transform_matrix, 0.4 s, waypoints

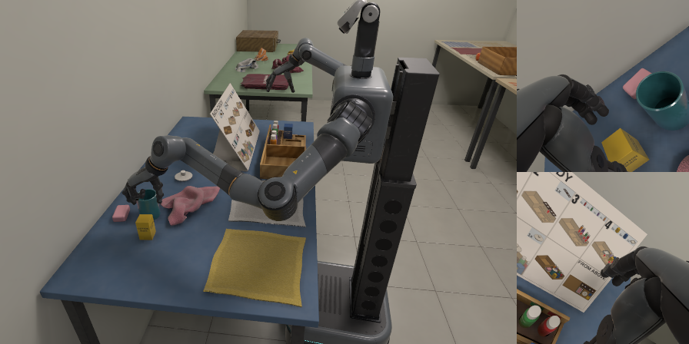R 372 -479 265, 0 0 -100, 100 0 0, 96, tips 17 -13 122, 29 106 123, 6 107 125, -18 107 121. L 680 328 143, -1 0 -100, -99 -12 1, 62, tips 17 -7 123, 27 -86 125, 6 -86 124, -13 -40 67. Base. Camera 146 1130 789, 18 -83 -52, -98 -20 -1
right matrix: 0.000 1.000 0.000 0.372 1.000 0.000 0.000 -0.479 0.000 0.000 -1.000 0.265; gripper: 0.096; thumb: 0.017 -0.013 0.122; index: 0.029 0.106 0.123; middle: 0.006 0.107 0.125; ring: -0.018 0.107 0.121
left matrix: 0.120 -0.993 -0.009 0.680 -0.993 -0.120 -0.001 0.328 0.000 0.009 -1.000 0.143; gripper: 0.062; thumb: 0.017 -0.007 0.123; index: 0.027 -0.086 0.125; middle: 0.006 -0.086 0.124; ring: -0.013 -0.040 0.067
base: 0.000 0.000 0.000

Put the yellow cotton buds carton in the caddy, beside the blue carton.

right matrix: 0.000 1.000 0.000 0.372 1.000 0.000 0.000 -0.479 0.000 0.000 -1.000 0.264
left matrix: 0.155 -0.988 -0.001 0.694 -0.988 -0.155 -0.001 0.343 0.001 0.001 -1.000 0.142; thumb: 0.017 -0.008 0.123; index: 0.027 -0.085 0.125; middle: 0.006 -0.085 0.124
